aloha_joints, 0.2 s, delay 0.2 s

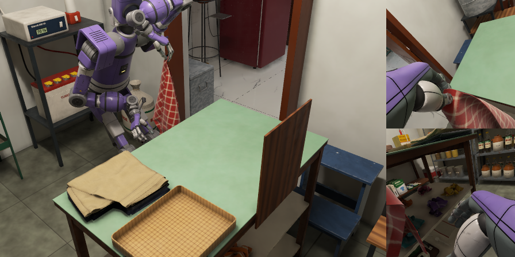R joints 2 15 -48 111 -74 -76 151, 297 -91 649, 71 19 -68, 31 -95 6, 64, tips 15 7 124, 21 86 125, 4 86 125, -12 86 122. L joints 162 4 -92 105 109 -112 144, 385 -34 1094, -1 0 -100, -65 -76 1, 0, tips 17 -67 116, 21 -76 125, 4 -74 124, -13 -73 121. Torso joints 350. Base. Camera 1589 -1187 1766, -56 63 -54, 76 65 -2
[2.834, 0.069, -1.613, 1.831, 1.897, -1.947, 2.507, 0.00, 0.017, -0.067, 0.116, 0.021, -0.076, 0.125, 0.004, -0.074, 0.124, -0.013, -0.073, 0.121, 0.030, 0.255, -0.830, 1.945, -1.295, -1.328, 2.633, 0.67, 0.015, 0.007, 0.124, 0.021, 0.086, 0.125, 0.004, 0.086, 0.125, -0.012, 0.086, 0.122, 0.350, 0.000, 0.000, 0.000]

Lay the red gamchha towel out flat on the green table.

[2.834, 0.068, -1.613, 1.831, 1.897, -1.948, 2.507, 0.00, 0.019, -0.079, 0.108, 0.021, -0.060, 0.121, 0.005, -0.067, 0.122, -0.013, -0.073, 0.121, 0.086, 0.173, -0.811, 1.878, -1.292, -1.339, 2.648, 0.51, 0.015, 0.015, 0.124, 0.021, 0.077, 0.125, 0.004, 0.078, 0.125, -0.012, 0.077, 0.121, 0.350, 0.000, 0.000, 0.000]
